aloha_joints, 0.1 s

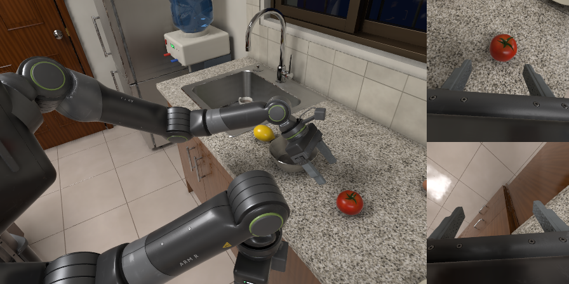R joints 61 -21 58 -4 -116 29, 596 66 1063, 0 0 -100, 0 100 0, 110. L joints 34 37 66 52 -63 154, 716 430 1012, 67 -21 -71, -30 -95 0, 82. Torso joints 823. Camera 640 -163 1556, -30 73 -61, 95 30 -10
[0.599, 0.650, 1.152, 0.904, -1.096, 2.691, 0.75, 1.067, -0.367, 1.012, -0.077, -2.025, 0.501, 1.00, 0.823]

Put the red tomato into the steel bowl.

[0.652, 0.596, 1.089, 0.855, -1.084, 2.676, 0.75, 1.066, -0.368, 1.013, -0.079, -2.026, 0.501, 1.00, 0.823]
